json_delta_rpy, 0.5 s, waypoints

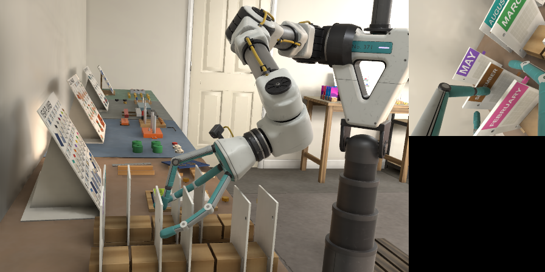R 815 -168 946, 62 -61 -48, -34 34 -88, 107, tips 0 23 184, 68 39 200, -68 39 200. Base. Camera 1400 330 1222, -82 -54 -19, -56 82 6

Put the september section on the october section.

{"arm": {"position": {"x": 0.3, "y": -0.3, "z": -0.1}, "grip": 0.44, "thumb": {"thumb_x": 0.0, "thumb_y": -0.2, "thumb_z": 0.1}, "index": {"index_x": -15.6, "index_y": -9.3, "index_z": 1.9}, "middle": {"middle_x": 16.4, "middle_y": -9.2, "middle_z": 1.9}}}
